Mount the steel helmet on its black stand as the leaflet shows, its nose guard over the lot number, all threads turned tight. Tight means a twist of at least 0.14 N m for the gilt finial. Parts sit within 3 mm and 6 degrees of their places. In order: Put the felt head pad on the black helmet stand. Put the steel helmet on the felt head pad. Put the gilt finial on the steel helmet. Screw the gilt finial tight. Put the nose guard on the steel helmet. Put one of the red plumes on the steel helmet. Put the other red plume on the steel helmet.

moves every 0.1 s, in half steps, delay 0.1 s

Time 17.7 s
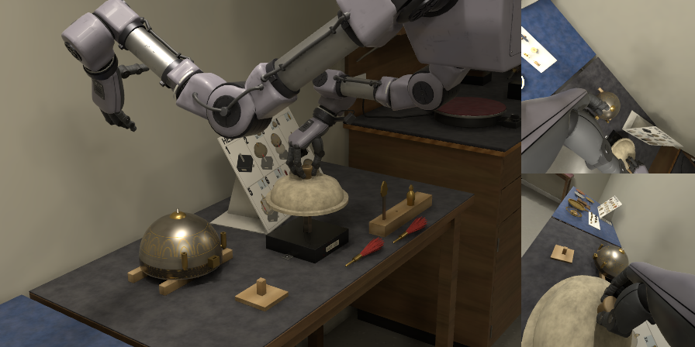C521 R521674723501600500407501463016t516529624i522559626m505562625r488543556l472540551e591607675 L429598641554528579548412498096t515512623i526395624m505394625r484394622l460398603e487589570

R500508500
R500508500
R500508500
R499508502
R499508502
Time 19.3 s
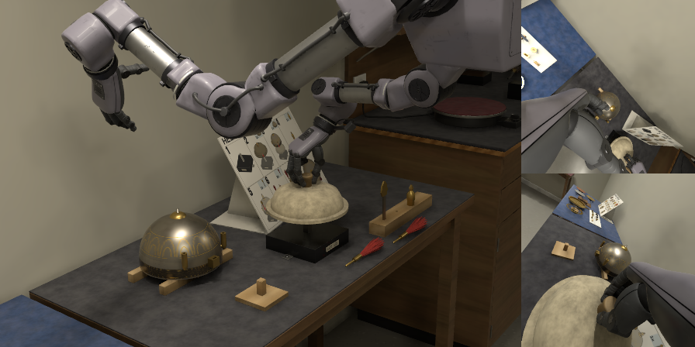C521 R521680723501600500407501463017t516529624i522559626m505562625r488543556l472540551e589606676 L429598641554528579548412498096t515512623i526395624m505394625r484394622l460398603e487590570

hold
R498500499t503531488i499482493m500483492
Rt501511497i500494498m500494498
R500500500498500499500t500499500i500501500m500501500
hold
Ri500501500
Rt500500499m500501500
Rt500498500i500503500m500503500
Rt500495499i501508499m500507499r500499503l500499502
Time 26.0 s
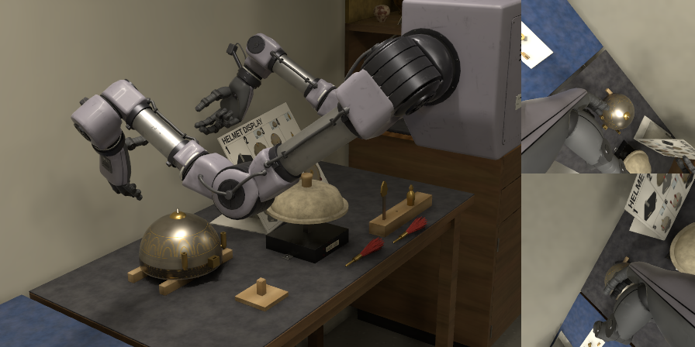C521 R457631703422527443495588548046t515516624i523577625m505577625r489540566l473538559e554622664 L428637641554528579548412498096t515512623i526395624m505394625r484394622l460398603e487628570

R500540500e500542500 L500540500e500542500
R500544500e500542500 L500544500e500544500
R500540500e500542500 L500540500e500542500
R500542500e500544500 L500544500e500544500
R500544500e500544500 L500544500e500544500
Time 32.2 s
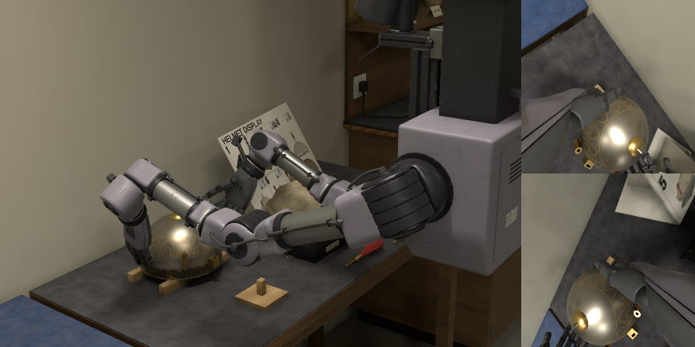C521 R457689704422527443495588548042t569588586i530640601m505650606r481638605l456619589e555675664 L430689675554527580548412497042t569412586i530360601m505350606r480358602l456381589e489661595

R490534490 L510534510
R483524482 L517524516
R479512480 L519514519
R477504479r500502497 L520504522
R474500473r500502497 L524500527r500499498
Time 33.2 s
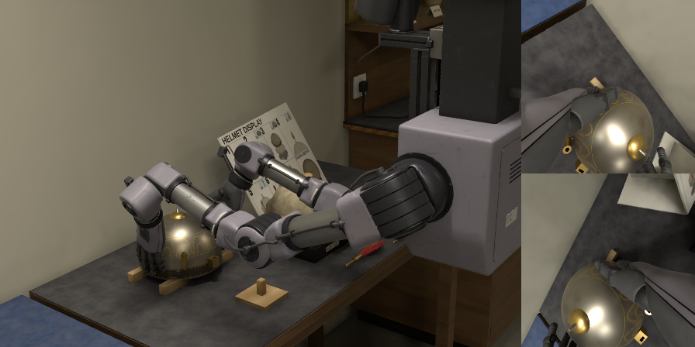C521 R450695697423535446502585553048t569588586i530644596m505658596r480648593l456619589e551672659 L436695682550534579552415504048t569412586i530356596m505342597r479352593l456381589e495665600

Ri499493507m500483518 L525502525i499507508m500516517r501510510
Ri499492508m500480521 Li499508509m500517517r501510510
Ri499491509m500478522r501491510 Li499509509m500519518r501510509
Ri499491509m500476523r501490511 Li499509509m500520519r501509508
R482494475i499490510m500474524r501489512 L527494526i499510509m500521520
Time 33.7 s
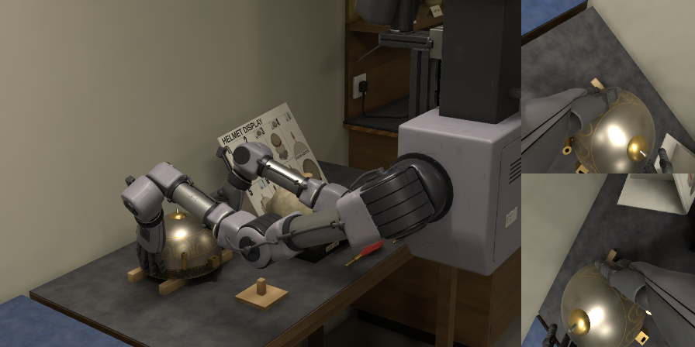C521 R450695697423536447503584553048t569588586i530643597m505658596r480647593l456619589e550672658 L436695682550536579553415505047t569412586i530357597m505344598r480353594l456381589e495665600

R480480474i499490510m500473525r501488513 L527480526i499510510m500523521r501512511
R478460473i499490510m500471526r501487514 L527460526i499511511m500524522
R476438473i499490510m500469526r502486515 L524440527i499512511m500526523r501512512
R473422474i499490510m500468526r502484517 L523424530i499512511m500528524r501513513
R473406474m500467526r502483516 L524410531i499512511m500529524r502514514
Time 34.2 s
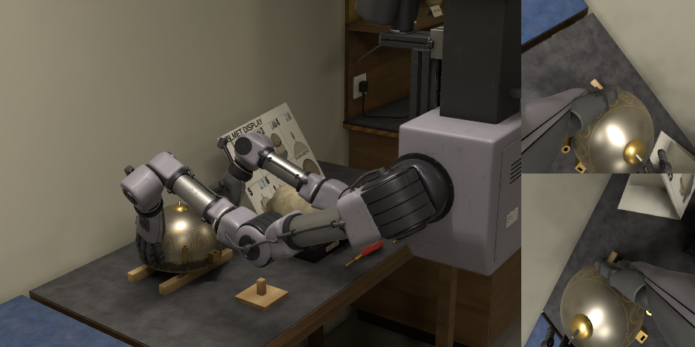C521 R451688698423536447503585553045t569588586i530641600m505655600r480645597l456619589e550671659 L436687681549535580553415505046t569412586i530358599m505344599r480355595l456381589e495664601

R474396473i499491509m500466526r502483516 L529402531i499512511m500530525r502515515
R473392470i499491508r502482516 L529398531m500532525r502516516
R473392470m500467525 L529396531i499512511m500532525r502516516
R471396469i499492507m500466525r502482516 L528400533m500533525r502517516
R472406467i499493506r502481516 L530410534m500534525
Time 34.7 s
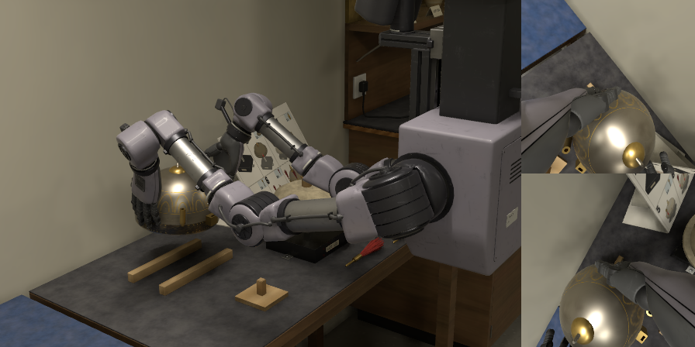C521 R451662698423537448504584554043t569588586i530638603m505653602r480643599l456619589e545660661 L435662681548536580553416507044t569412586i530360601m505347602r480356598l456381589e492655603

R472422467 L532426533r502518516
R472436467r502480516 L532440533
R472452467i499494505 L531456535r502518516
R472468467r502479516 L530472534r502519516
Ri499495505 L530484534
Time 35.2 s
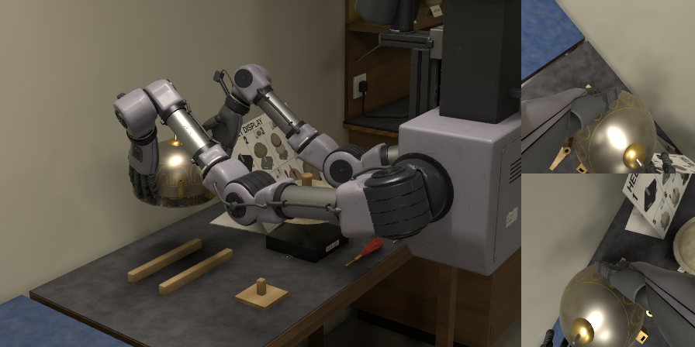C521 R451646698423538448505584554043t569588586i530638602m505653602r480643600l456619589e542650664 L435646681548537579553416507043t569412586i530361602m505347603r480357600l456381589e489644605

R472490467r502479517 Lr502520516
Ri499495504r502478517 Li499509508
Ri499495504
Rr502477518 Li499508507r502520515
Ri500496504
R469490468483490516500r502477518 L529496536516510483500
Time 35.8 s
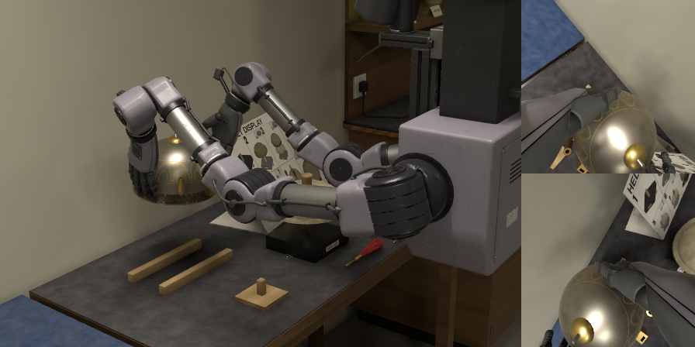C521 R451646699423538448504584554043t569588586i530638602m505653602r480643600l456619589e542649665 L435645681548537579553416507042t569412586i530362602m505348604r480358601l456381589e489643605

R466488471480492512500i500497504r503476518 L524494540513510480500i499507506
R462486473476492510500r503476519 L520492543512510477500r502520516
R459488474477492508500r503475519 L520492543511508474500
R463490471478492511500i500496503 L524492540512508477500i499506506r502521516
R469490470481494515500i500497502r503474519
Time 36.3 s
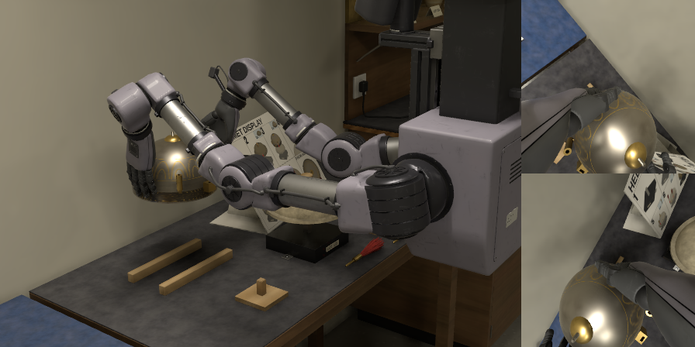C521 R450645700426540446509586550043t569588586i530639602m505653602r480643600l456619589e541643667 L433645682551537578549413510043t569412586i530361602m505348604r480358600l456381589e488634606

R470492466i500497501 Li499506506
Ri500498500r503474519
Ri500499499r503474519 Li499506505
Ri500499499 Lr502522517
Ri500500499r503473520
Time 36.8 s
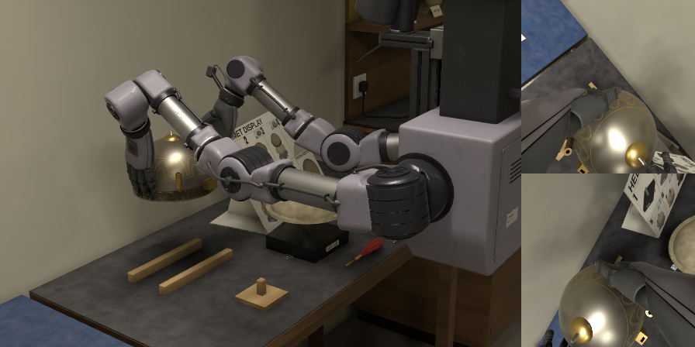C521 R449645700426540446511586549043t569588586i530638602m505653603r480642600l456619589e541641668 L433645682551538577548413511043t569412586i530361602m505348604r480358601l456381589e487631606

Ri500499501
Rr503472520 B499499499
Li499505504 B498499498
Lr502523517 B497498496
Rr503471520 B497497495
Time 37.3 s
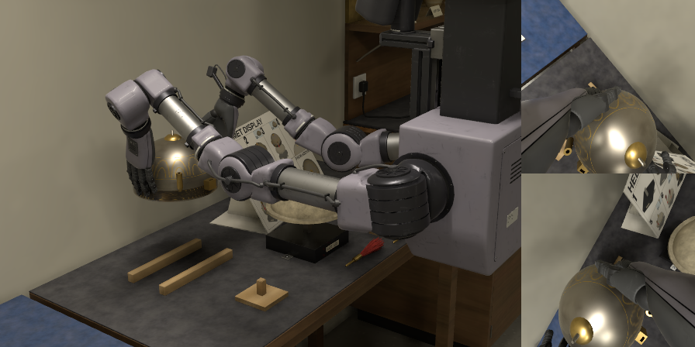C521 R450645700426540446511586549043t569588586i530638601m505653603r480643600l456619589e541641668 L434645682552538577548413511043t569412586i530361602m505348604r480358601l456381589e488631606

Ri500500501 Li500504504 B496496494
Lr502523518 B495496493
Ri500501500r503471520 B494496493
Lr503524518 B494495492
B493494491
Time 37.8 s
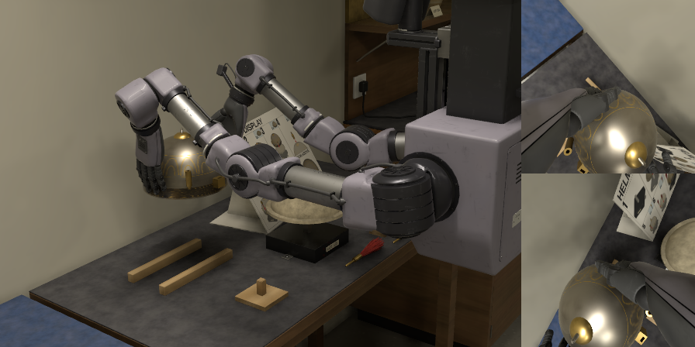C521 R456645704425540447512586549043t569588586i530639601m505653603r480642600l456619589e547641669 L440645686554538575548413510043t569412586i530361601m505348604r480358601l456381589e492631609

Li500504504 B493494490
L531496535 B492494489
L531496535518506483500r503525518 B492494489
Rr503470520 Li500503504 B492493489
B492493489
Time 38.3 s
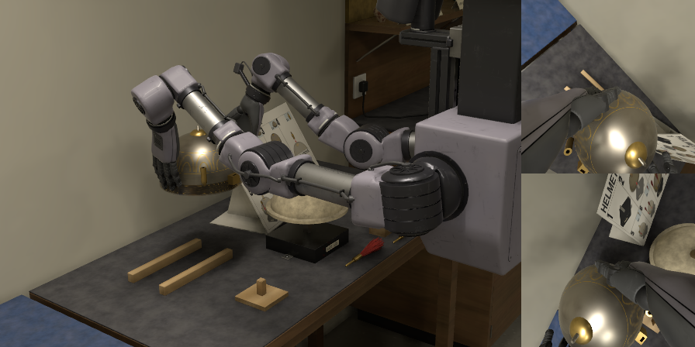C521 R466645709423540450514586549043t569588586i530640601m505653603r480642600l456619589e555641671 L449645692557538573548413508043t569412586i530361601m505348604r480358601l456381589e498631613

B492494490
Li500502502 B492494490
Li500501501r503525518 B492494490
Rr503471520 Li500501500 B493494490
Lr503526518 B494495491
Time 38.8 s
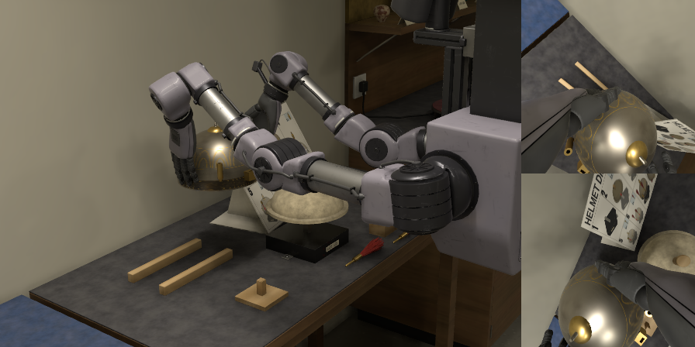C521 R477645714421540453516586548043t569588586i530640601m505653603r480642601l456619589e564641673 L459645698559538571549413506043t569412586i530361602m505348604r480358601l456381589e505631616

Li500500499 B494495492
B494495493
Li500499498 B495496494
Li500499497 B497497495
Li500498496 B498498496
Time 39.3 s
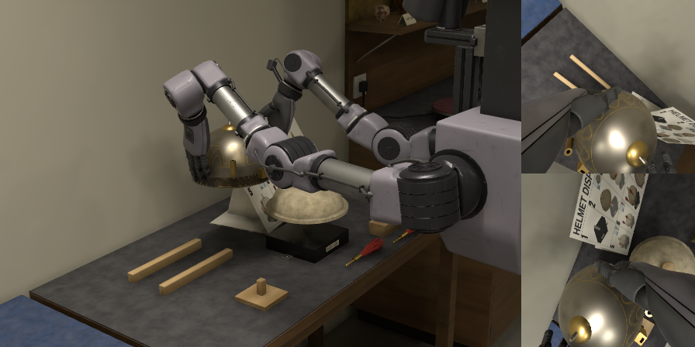C521 R485645717420541456517586548043t569588586i530640601m505653603r480642601l456619589e571640674 L467645702562538569549413505043t569412586i530361602m505348604r480358601l456381589e510631619

Li501497495 B498499497
Li501496494r503526519
Li501496493
Li501496494 B499499499
L533494531i500499499r503527519 B497498497
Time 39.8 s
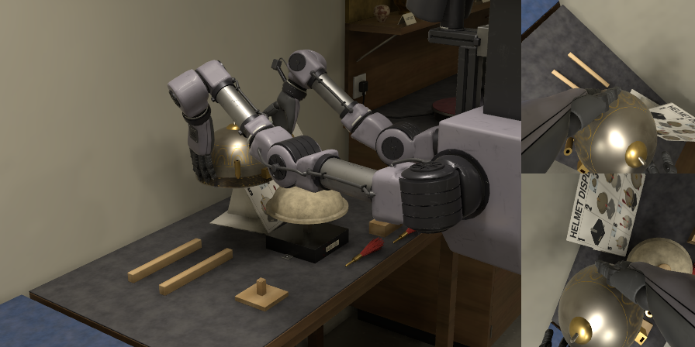C521 R487645718420540456518586547043t569588586i530640601m505653603r480642601l456619589e573640674 L469645703562538568549413504044t569412586i530358599m505348604r480358600l456381589e511631620

B496497495
Rr503472520 Li500501501r503528520 B495496494
Li500502502 B495495492
B494494491
Li500498497 B493494491
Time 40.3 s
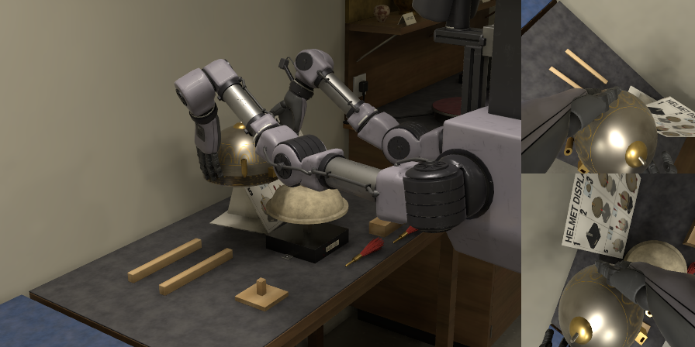C521 R492645720419540458518586547043t569588586i530640601m505653603r480642600l456619589e578640674 L474645705564538567549413503044t569412586i530360601m505348604r480358601l456381589e515631621

B492494490
Rr503471520 B492494489
Li500497496 B492494489
B493494490
B493494491
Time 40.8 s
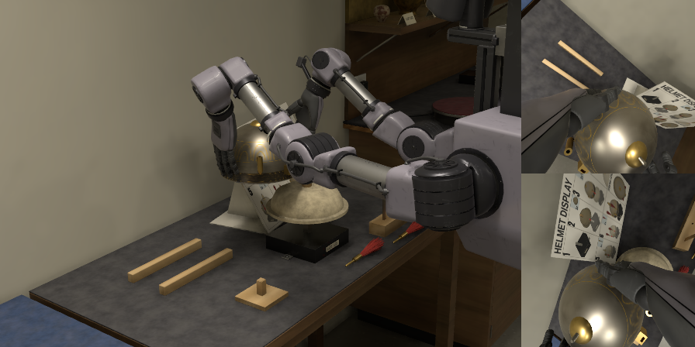C521 R503645724417540461520586547043t569588586i530640601m505653603r480642600l456619589e586641675 L484645710566538565549413502044t569412586i530359601m505348604r480358601l456381589e521631625

Li500498496 B493495491
Li500497495 B494495492
Li501496493 B495496494
Li500497495 B496497495
Li500500499 B498498496
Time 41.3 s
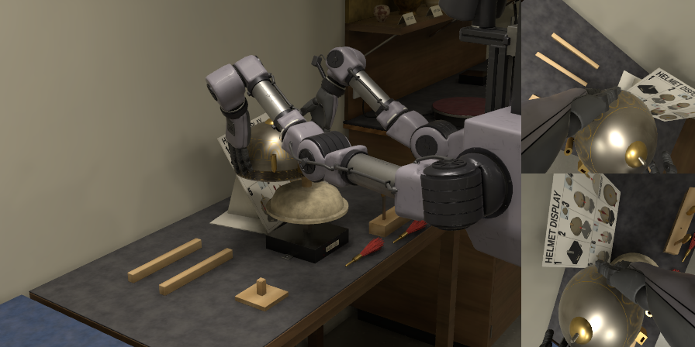C521 R512645727416540464522586546043t569588586i530640601m505653603r480642600l456619589e594641675 L493645713568538562549413500044t569412586i530358599m505348604r480358601l456381589e527631627

hold
R463492476 Li500500499 B499499499
B497498497
B495496494
Rr503471520 Li500498497 B494495492
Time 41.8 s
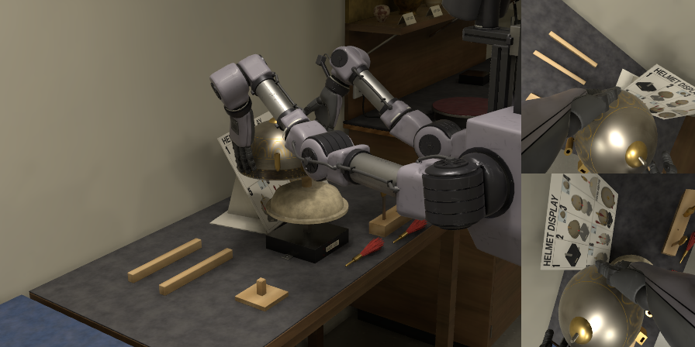C521 R515645728415540465522586546043t569588586i530640601m505653603r480642600l456619589e596640675 L495645714569538562549413499043t569412586i530360601m505348604r480358601l456381589e529631628

B495496493
Li500498496 B497497495
Li500498496
Li500498495
Li500497494
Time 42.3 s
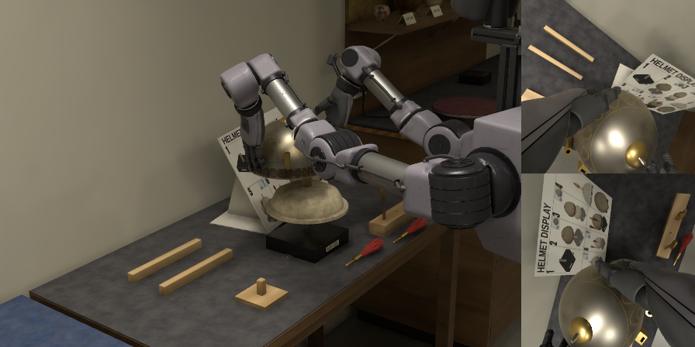C521 R521645730415540467523586545043t569588586i530640601m505653603r480642600l456619589e601640675 L501645717570538560549413498044t569412586i530359600m505348604r480358601l456381589e533631629

Li500501499
Li500502503
hold
hold
R467492476489492521500 L543496525516502479500i500501501
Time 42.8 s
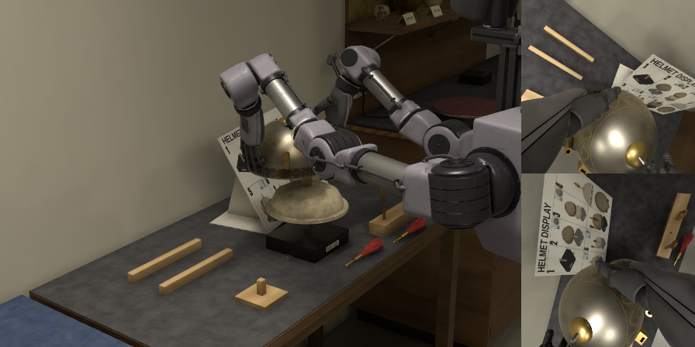C521 R521645730415540467523586545043t569588586i530640601m505653603r480642600l456619589e601640675 L501645717570538560549413498044t569412586i530359599m505348604r480358601l456381589e533631629

R474494477489488521500 L550496524516498479500
R480494478488482523500 L560498523515494481500
R484494478488478523500 L566496521515492481500i500500501
R489494478489476521500 L571496520515488481500
R492494477487474520500r503471520 L575496521517486482500
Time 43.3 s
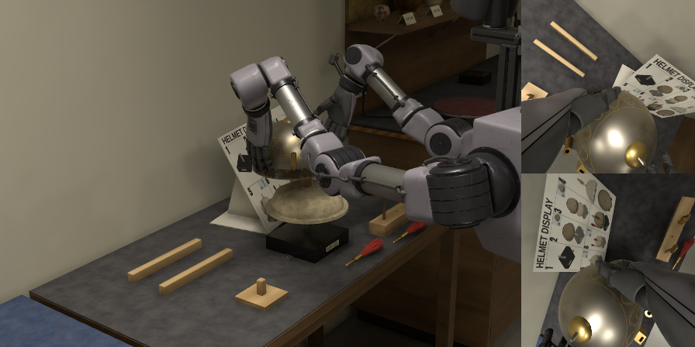C521 R524645730418540459519586546043t569588586i530640601m505653603r480642601l456619589e603640678 L505645716565538566549413502043t569412586i530360600m505348604r480358601l456381589e536641630

R494498477487474520500 L575500521517486480500
R493506476487476520500 L572508522519486481500
R485536474485480519500 L560534523518490483500
R477562472485484519500 L549562526518496483500
R470572471 L538570527r503529520
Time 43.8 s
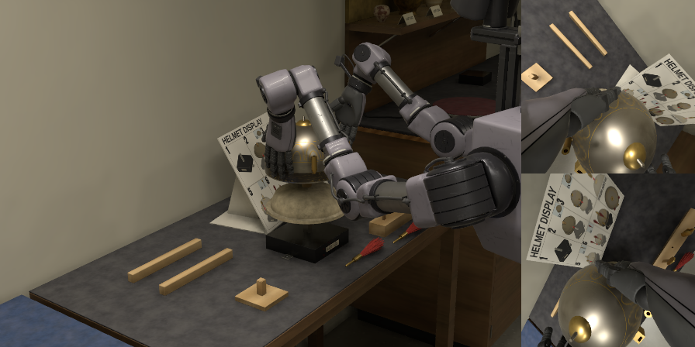C521 R531649731426541446512586549044t569588586i530640601m505653603r480642601l456619589e606641682 L514649715552538577548413511043t569412586i530360601m505348604r480358600l456381589e548656631

R467564469 L532560528
R464548470 L530544529
R464536470 L531534530i500501500r503529520
R467528469 L531526530
R468522467 L531518530
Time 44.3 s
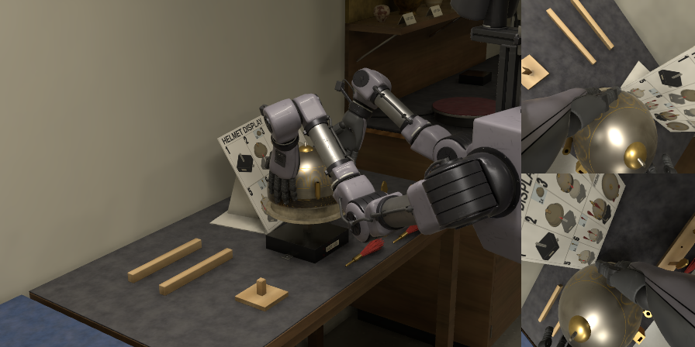C521 R532665732427541445510586550044t569588586i530640601m505653603r480642601l456619589e608650680 L515666714551538577548413512043t569412586i530360601m505348604r480358600l456381589e552666627

R465510468
L530496529
hold
R467496469
Li500500501
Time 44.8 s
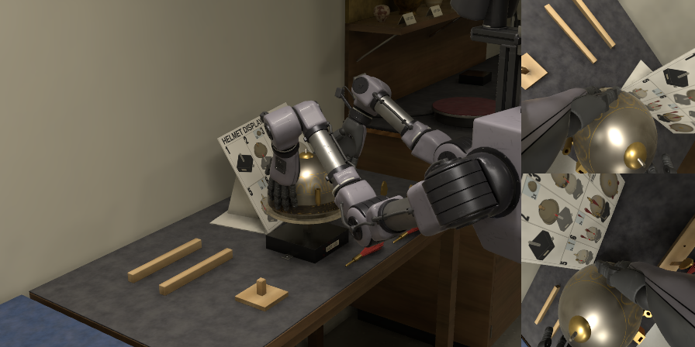C521 R532669731427541445510586550044t569588586i530640601m505653603r480642601l456619589e608652680 L515669714551538577548413512043t569412586i530360600m505348604r480358600l456381589e552668627

Rr503472520
hold
hold
R464500470482492517500 L529498531520502483500
R460506472482490517500 L529504531520500483500
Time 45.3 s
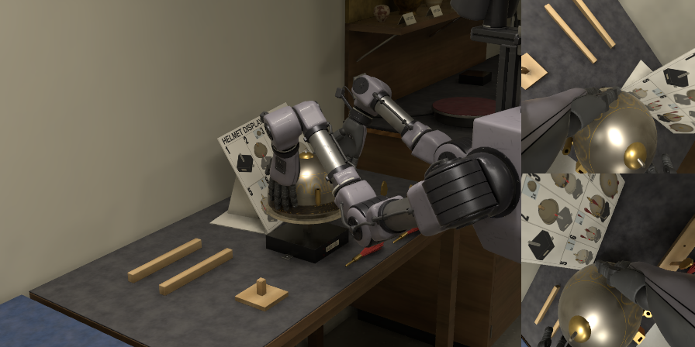C521 R532669731427541445510586550044t569588586i530640601m505653603r480642601l456619589e608653680 L515669714551538577548413512043t569412586i530360601m505348604r480358600l456381589e552668627

R460510472483490518500r503471520 L529506531
R462510469 L529506531520502483500
R465510468 L529506531i500501500
R466510466 L530506529
hold
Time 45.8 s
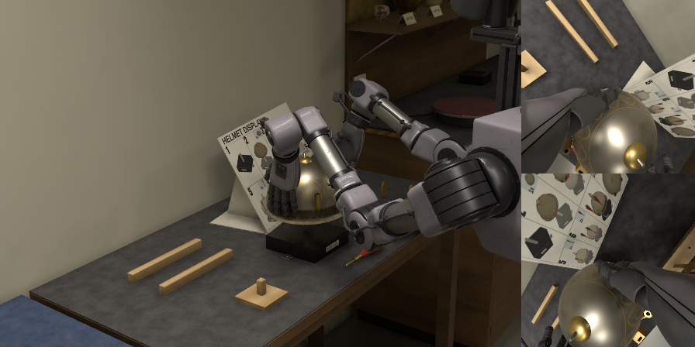C521 R531672732429541443509586550043t569588586i530640601m505653603r480642601l456619589e608651680 L514673714549538579547413513043t569412586i530360601m505348604r480358601l456381589e553670626

R468504467
R471504469r503472519 L529502527i500499500
R476504473 L525502522
R480504478 L520500517r503527519
R484502483481494519500 L516500513
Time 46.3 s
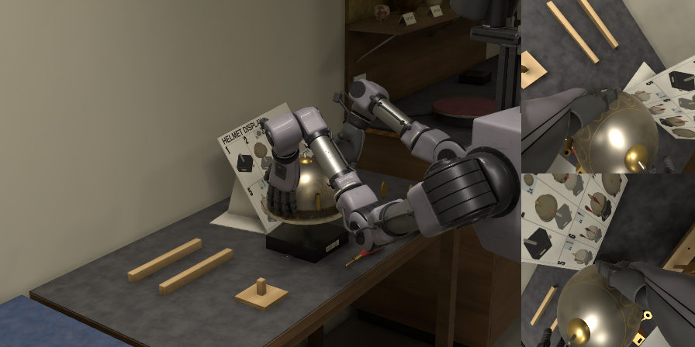C521 R531672733429541443509586551042t569588586i530640601m505650606r481639603l456619589e609651680 L514673714548538579548413513042t569412586i530360601m505350606r480360603l456381589e553670626

R490500488r502476515 L511498508r502524516
R495498493r502479514 L508496506m500526517r502521514
R499496497m500475516r502482511 L504492502m500524515r502518512
R503492504m500478514r501486509 L499490497m500520512r501515510
R504488509m500481511r501491506 L494490494m500517510r501511507
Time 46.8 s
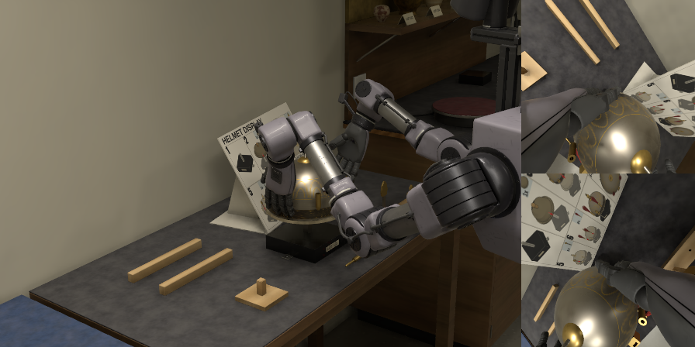C521 R534673735428536441505588548038t569588586i530640601m505642613r482630611l456619589e611651683 L512673711550534579545411510038t569412586i530360601m505359614r481368610l456381589e551673623

R507486513m500486508r500496503 L488488489m500512507r501506504
R510478515m500492505r500501500 L486478488m500507504r500503501
R513466514m500499501r499510493 L487466486m500499500r499493495
R513446514m500504498r498515488 L487446486m500494497r498485488
R511434513m500516489r499514488 L488434489m500484489r498485488
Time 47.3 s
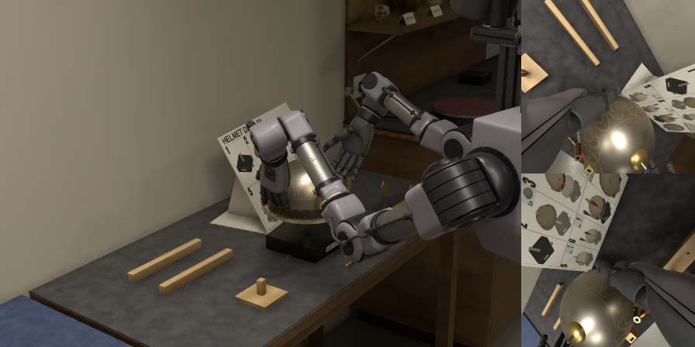C521 R537667739428531438501590544032t569588586i530640601m505630622r482627614l456619589e614646687 L509668707552528580542409505033t569412586i530360601m505370621r482375614l456381589e546673620

R506426510m500517487 L492428494m500485488r499490492
R504434505m500513489 L496434495m500489490
R504446502 L499446497r500499499
R500466500 L500466500
R500484500 L500484500r500499499
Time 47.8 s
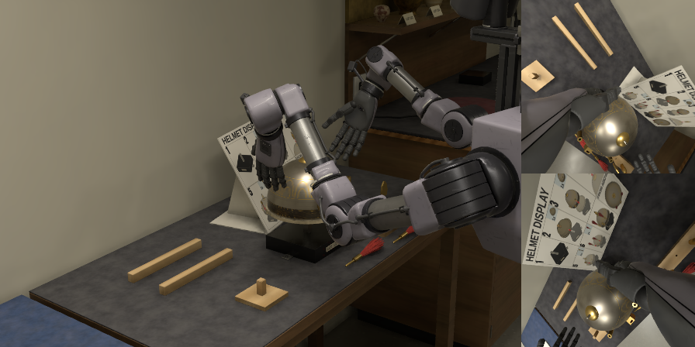C521 R539650741427530438501590543042t569588586i530640601m505649607r480641602l456619589e614635690 L507650705552528581541409504042t569412586i530360601m505351607r480359602l456381589e541665623

Lr500498498
Lr500498497
hold
Lr500500499
Rt504490507i500496505m500494505r500499501
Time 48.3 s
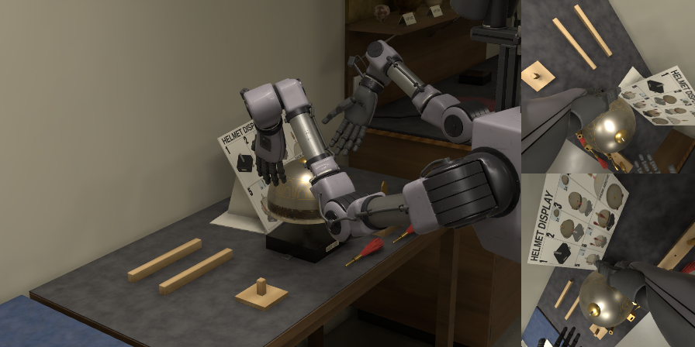C521 R539648741428530438501590543042t569588586i530640601m505650607r480641602l456619589e614634690 L507648705553527580541409504042t569412586i530360601m505351606r480359602l456381589e540663623

Rt504466521i498485513m500459520r503475516l502492506
Rt484435535i497475518m500413505r507431515l509460516
Rt447416529i497472517m500410467r508408480l515428497 L500498500
Rt449440516i498480510m500444452r505432447l513433465
Rt467464500l507464460
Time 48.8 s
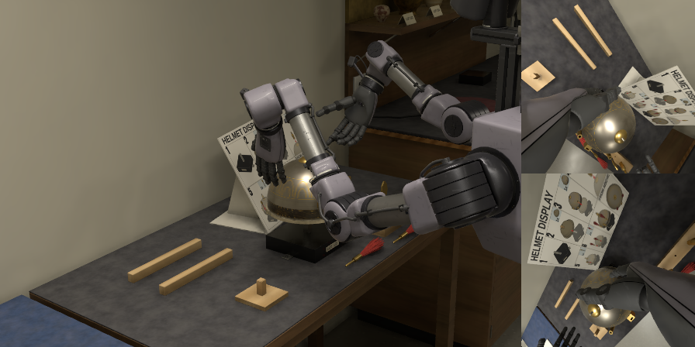C521 R539648741428530438500590543049t553523623i527615620m505561611r487567614l466573603e614634690 L507648705553527580541409504042t569412586i530360601m505351606r480359601l456381589e540663623

Rt487486497l501492477
Rt493494498m500499494r500500495l500499494
Rt495498499l500500495
R500500500500498500500t497501500i499494501 L501502498499502502500
R507506504505494498500t499504501i499490501 L498508490503508506500
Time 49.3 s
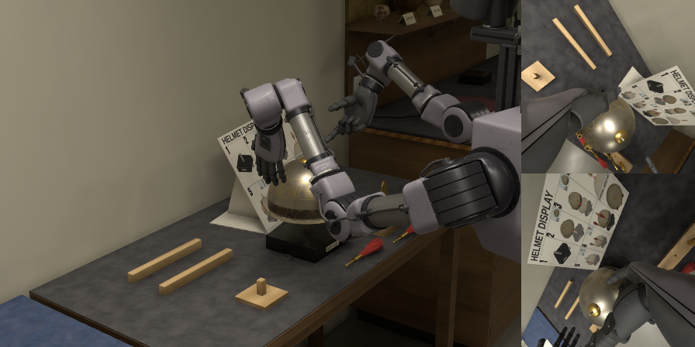C521 R539648741428530438500590543071t516488623i526605624m505544575r489540566l473537562e614634690 L507648705553527580541409504042t569412586i530360601m505351606r480359601l456381589e540663623

R518514509513490498500t500507501i499488501 L495516479509518514500
R527520514517484498500t500510501i499489501 L492528464512530524500
R530526516520480497500t500511500i499490500 L491536452517540532500
R537530520527478496500t500511500i499490500 L489544444521548538500
R542536522530474495500t500510500i499490500 L486548436523552542500
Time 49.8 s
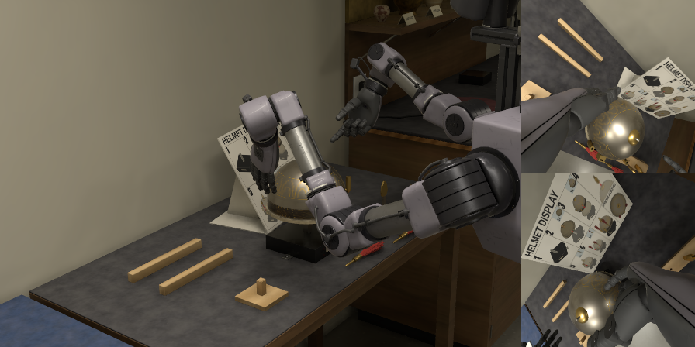C521 R545652744436539434496584554051t515500625i524587626m505543575r489540566l473537560e616633691 L506654698564531570556418486042t569412586i530360601m505351606r480359601l456381589e537671617

R549540526532470494500t500510500 L486550432524556544500
R553542528537468495500t500511500i500495500 L490548434526556545500
R553544528538466493500t500502500i500496499 L491546436524556544500
R554546526538464493500t501514498i499482496m500500498r500501498l500501498 L491548432524556544500
R554544526539466496500t500499500i500498500m500500499r500501500l500501500 L491548432524556544500
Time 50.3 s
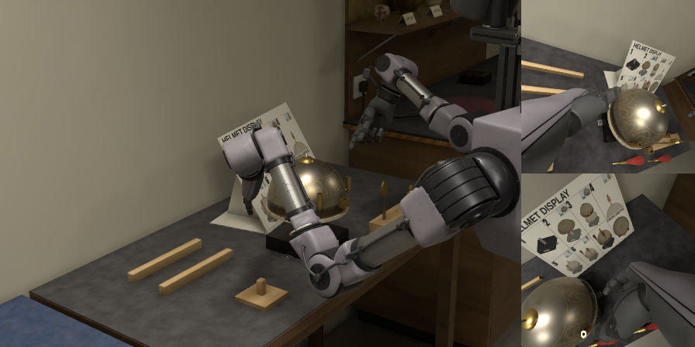C521 R559664751457563435481564575030t515514624i523576626m505543575r489540566l473537560e620641693 L504668679576549542563453438042t569412586i530360601m505351606r480359601l456381589e529683597

R557546525539466496500t499500500m500500501l500500501 L493548433524556544500
R557548525538464493500t499498501m500500501r500499501 L494550434524558544500
R554546526538466493500 L493548433524558544500
R555546525537466495500i500501500 L493546433524554544500
R556548523537466495500 L495548432524554544500
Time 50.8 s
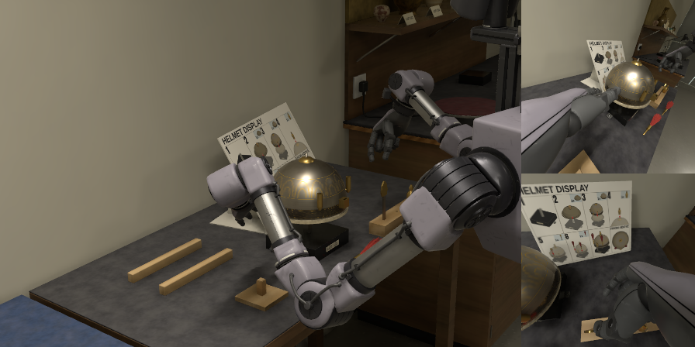C521 R575678759481586453457536583026t515517625i523574626m505543574r489540566l473538560e626656692 L502682659565574516531494405042t569412586i530360601m505351606r480359601l456381589e522688575

R558548524540466494500 L498550431522556543500
R556546523540466494500 L496550430524556544500
R551542520532468494500 L496550430524556544500
R544538519528472494500 L497550428522556543500
R537532515524478497500 L497544437521548538500
